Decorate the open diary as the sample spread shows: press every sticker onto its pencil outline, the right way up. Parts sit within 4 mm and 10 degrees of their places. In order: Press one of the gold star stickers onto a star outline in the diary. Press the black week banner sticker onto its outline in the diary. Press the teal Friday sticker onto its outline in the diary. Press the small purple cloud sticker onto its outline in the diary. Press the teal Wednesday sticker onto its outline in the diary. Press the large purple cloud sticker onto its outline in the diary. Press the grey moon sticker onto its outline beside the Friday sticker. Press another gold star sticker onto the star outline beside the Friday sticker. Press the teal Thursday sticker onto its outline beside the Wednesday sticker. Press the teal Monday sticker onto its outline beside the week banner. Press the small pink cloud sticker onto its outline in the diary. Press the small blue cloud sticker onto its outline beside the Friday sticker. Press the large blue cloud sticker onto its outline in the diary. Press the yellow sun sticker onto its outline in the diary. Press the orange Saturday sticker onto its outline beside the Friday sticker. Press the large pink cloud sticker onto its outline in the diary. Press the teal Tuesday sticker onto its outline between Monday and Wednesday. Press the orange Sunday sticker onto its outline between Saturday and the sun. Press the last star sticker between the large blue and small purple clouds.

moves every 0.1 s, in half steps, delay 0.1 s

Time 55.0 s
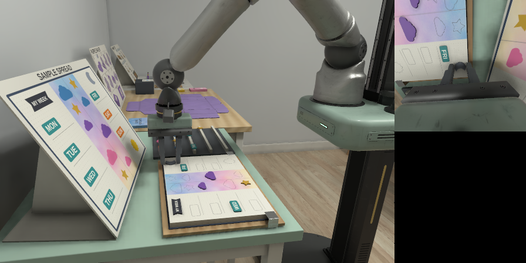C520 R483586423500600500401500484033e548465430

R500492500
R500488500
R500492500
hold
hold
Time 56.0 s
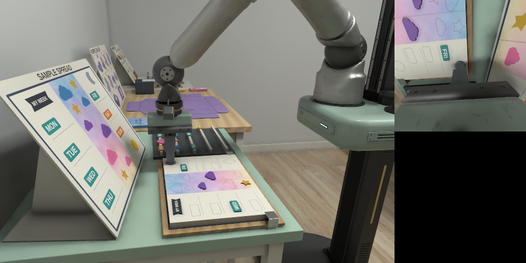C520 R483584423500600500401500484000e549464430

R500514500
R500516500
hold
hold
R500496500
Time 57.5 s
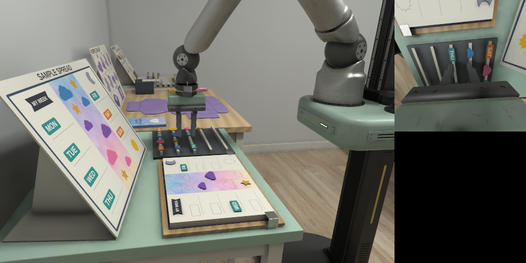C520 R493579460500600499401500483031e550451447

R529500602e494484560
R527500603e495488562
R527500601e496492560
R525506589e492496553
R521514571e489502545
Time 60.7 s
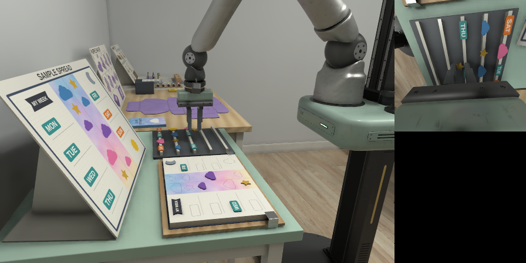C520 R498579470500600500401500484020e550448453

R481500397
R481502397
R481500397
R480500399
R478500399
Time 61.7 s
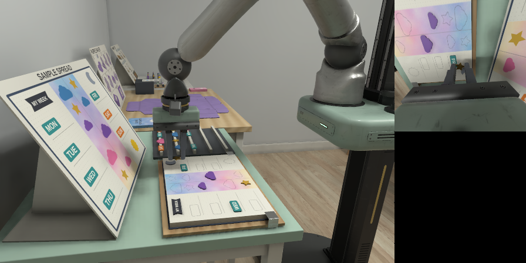C520 R487579413500600501401500484020e555462424

R491524455
R497522476
R499512492
hold
hold
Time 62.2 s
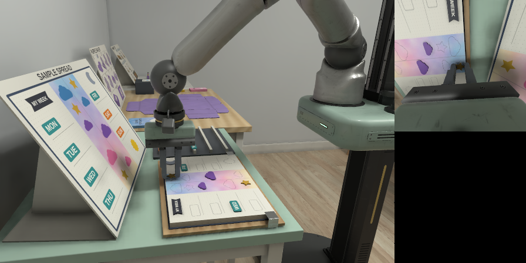C520 R485584402500600500401500484020e554469419

R500506500
R500510500500500500510
R500506500500500500503
R498500500500500500496
hold
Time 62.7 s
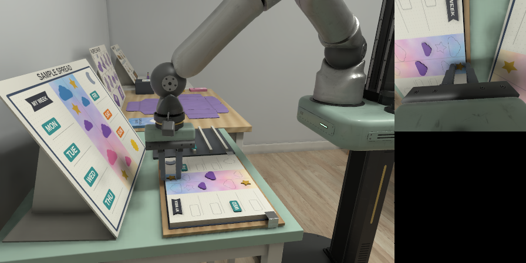C520 R485586402500600500401500484023e553470419

hold
R502494500
R502488500500500500473
R500490500
hold
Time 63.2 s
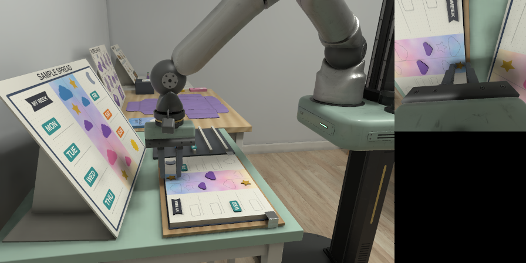C520 R485584402500600500401500484027e554469419

hold
hold
hold
R500502500
R500510500
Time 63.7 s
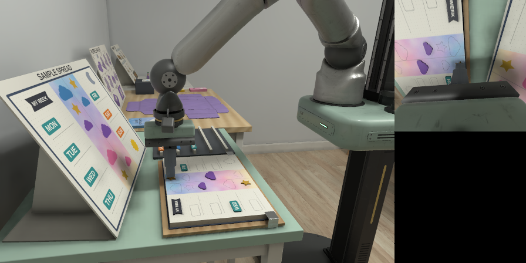C520 R485584402500600500401500484000e554469419

R500516500
R500512500
hold
hold
R500496500
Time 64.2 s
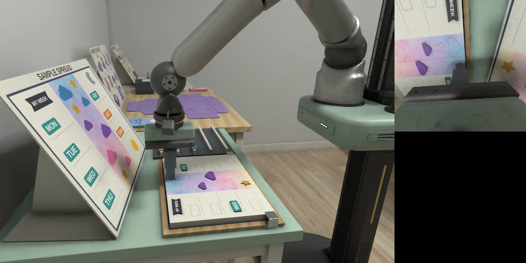C520 R485585402500600500401500484000e553470419

R502484504500500500525
R507472527
R514472556
R520480581
R524488595
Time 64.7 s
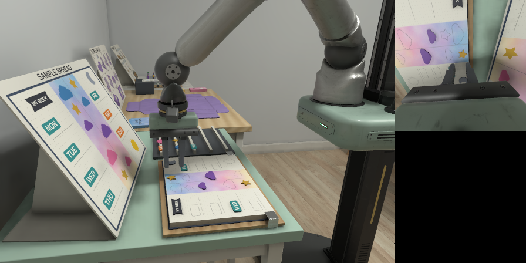C520 R487580410500600500401500484025e555464422

R527494603
R527498603
R527498601
R526500599
R523508589
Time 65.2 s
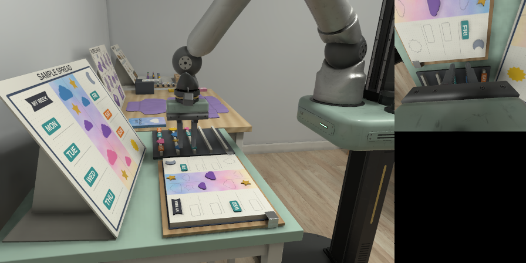C520 R494579438500600500401500484025e554453436

R519514570
R513516546
R507518525
R503512508
R500504502
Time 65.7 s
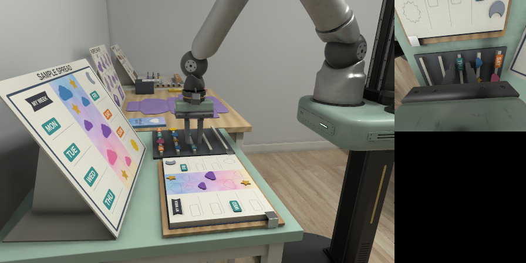C520 R498583453500600500401500484025e551451445

hold
hold
R500510500
R500518500
R498516500
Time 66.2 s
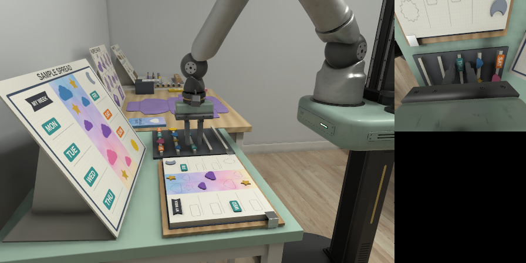C520 R498584453500600500401500484025e550452445

R500508500
hold
hold
R500500500500500500486
hold
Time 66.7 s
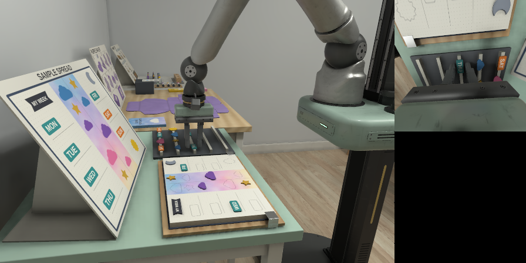C520 R498586453500600500401500484015e549453444

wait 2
R498498500
R500490500
R502480496
R511474475
R521474450
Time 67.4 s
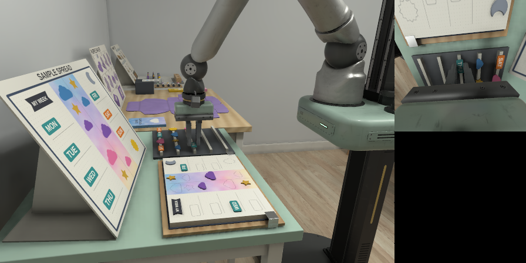C520 R498584452500600500401500484015e550451444

R530480427
R536488411
R538494405
R540498404
R540500406
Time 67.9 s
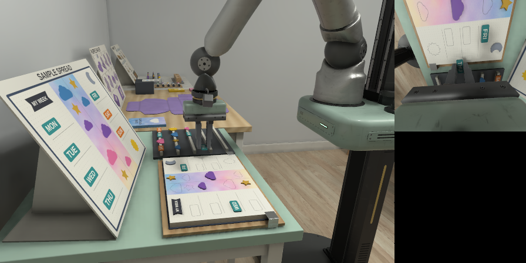C520 R506579432500600500401500484015e561448434

R540500406
R540500406
R538500405
R538502405
R538502405
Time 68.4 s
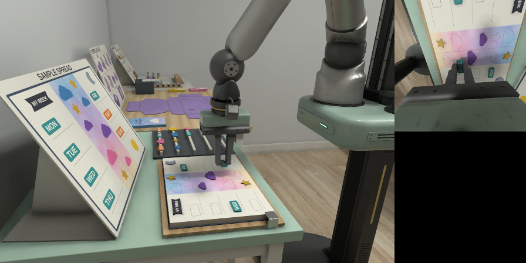C520 R518579406500600500401500484015e572450421

R540500406
R538500409
R532512421
R527522434
R519524458
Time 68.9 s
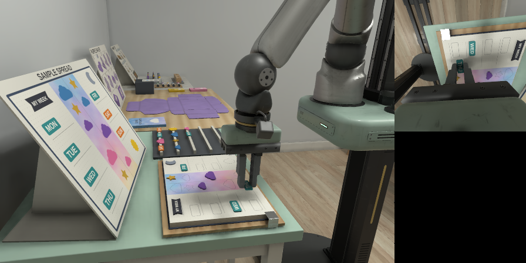C520 R528580381500600501401500484015e582455410

R508520477
R503512492
hold
R500500500
hold
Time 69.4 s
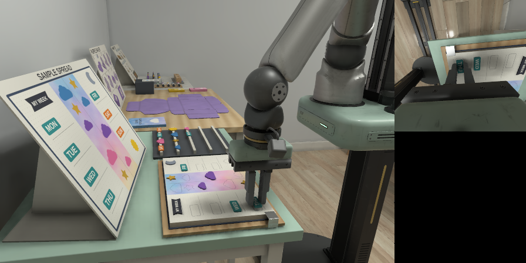C520 R531584375500600500401500484015e583459406

hold
R500504500
R500510500500498500510
R500508500500498500503
R500502500500500500496
hold
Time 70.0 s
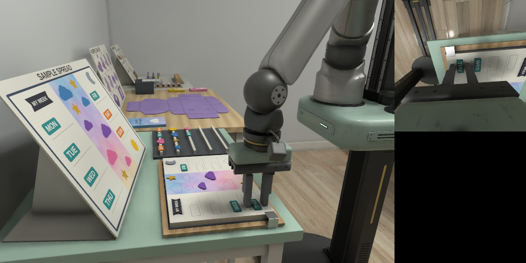C520 R531586374500600500401500483018e583460406

R500498500
R500492500
R500488500
R500492500
hold
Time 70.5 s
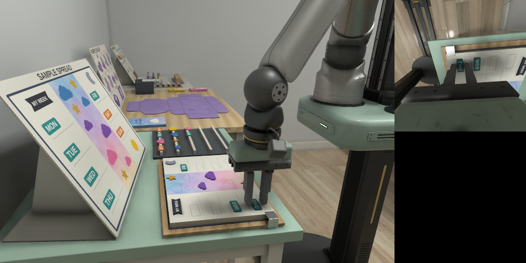C520 R531584374500600500401500483021e583459406

hold
R500500500500500500479
hold
hold
hold
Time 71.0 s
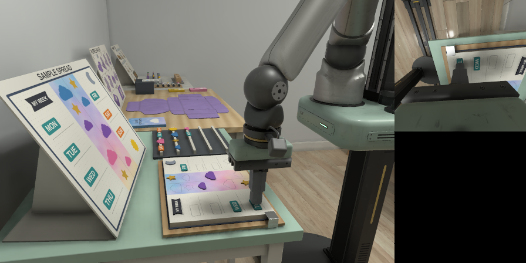C520 R531584374500600500401500483000e583459406

R500504500
R500514500
R500516500
hold
hold
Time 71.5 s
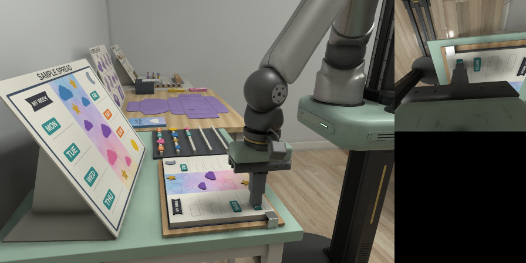C520 R531585374500600500401500483000e583460406

R500496500
R500482504500500500525
R491472527
R480472554
R471480579
R468488595
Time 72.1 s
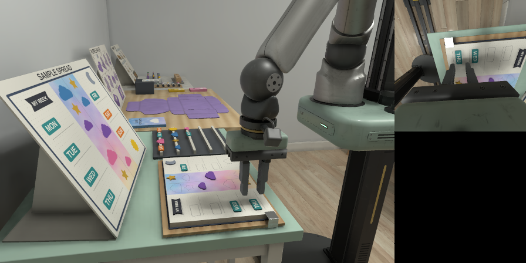C520 R529581380500600500401500483025e582455410

R465496603
R463500603
R463500601
R465500601
R465498601
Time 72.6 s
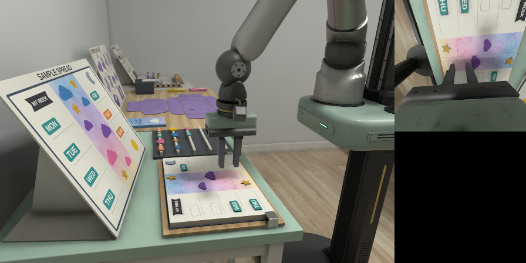C520 R519579408500600500401500483025e572448423

R465500603e465492543
R465500601
R465500601
R463500601
R465500601
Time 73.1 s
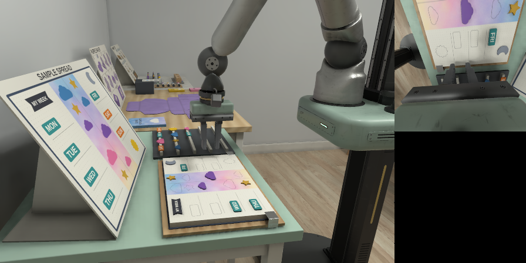C520 R509579436500600500401500483025e561446436

R465500601
R465500603
R465500603
R465502599
R469506587
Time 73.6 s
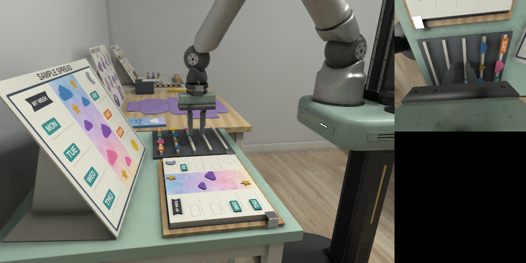C520 R499579464500600500401500483025e551447451

R477512570
R485518545
R492520523
R497512510
hold
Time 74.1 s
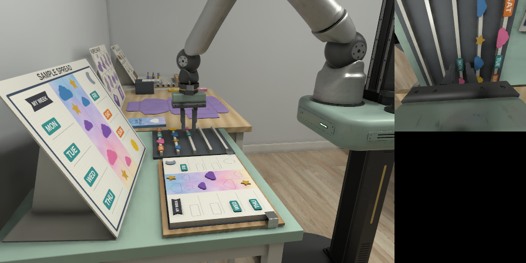C520 R493583481500600500401500483025e544452461

hold
hold
hold
R500508498
R500518498
R498516500
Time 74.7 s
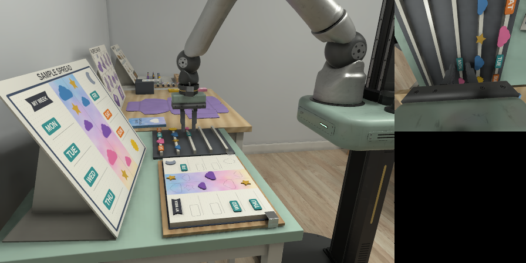C520 R493584481500600500401500483025e543452461

R498508500
R500502500
hold
R500500500500500500486
hold
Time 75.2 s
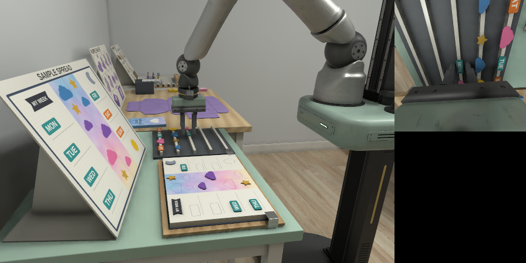C520 R493586481500600500401500483025e542454461

hold
hold
R500498500
R500490500
R500480496
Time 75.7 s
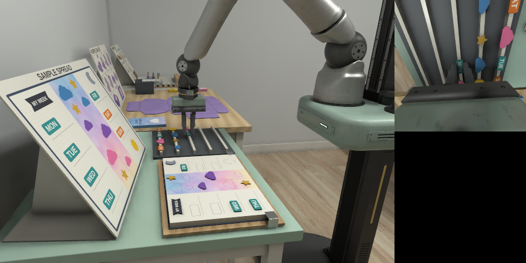C520 R493586481500600500401500483015e542454461

R501474472
R504472444
R507480416
R505488400
R505494394
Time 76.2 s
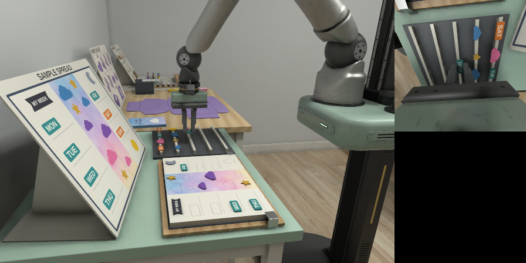C520 R494579464500600500401500484015e549450450

R505498394
R505500394
R505502394
R505500394
R505500394
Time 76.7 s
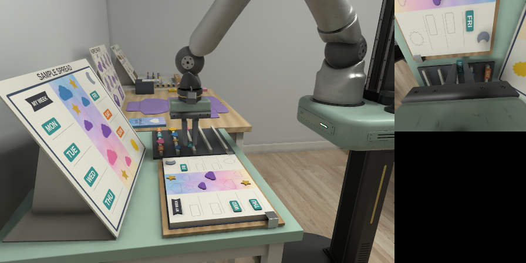C520 R496579437500600500401500484015e554452438

R507500394
R505500394
R505500394
R505500394
R505500394
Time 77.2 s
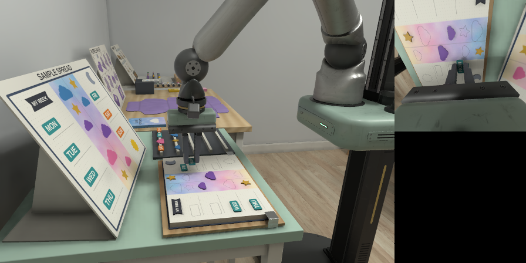C520 R498579404500600501401500484015e562459420

R505500394
R505502394
R505502396
R505512410
R506522428
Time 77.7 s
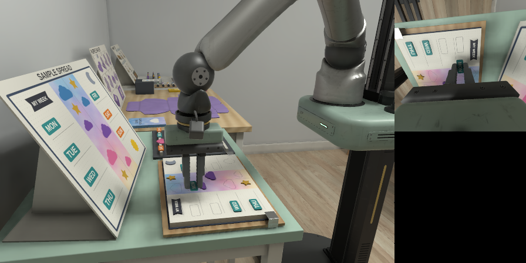C520 R499579378500600501401500483015e565467411

R503524452
R501520474
R499512490
hold
hold
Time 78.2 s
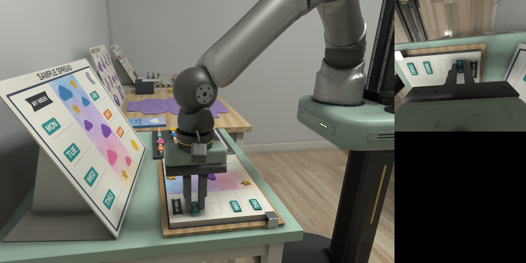C520 R500584369500600500401500484015e565475406

hold
R500504500
R500508500500500500510
R500508500500500500503
R500502500500500500496
R500500500
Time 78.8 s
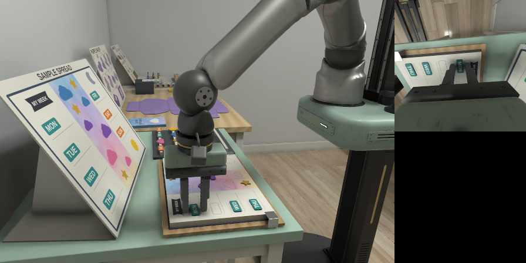C520 R500586369500600500401500484018e565476406

R500498500
R500494500
R500488500500500500478
R500490500
hold
